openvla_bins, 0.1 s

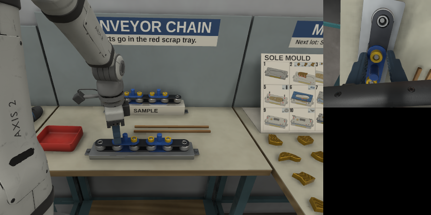R -140 90 623, -1 87 50, -28 -48 83, 31. Camera 457, 2 -87 -50

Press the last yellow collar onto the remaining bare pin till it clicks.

128 116 120 128 128 128 113
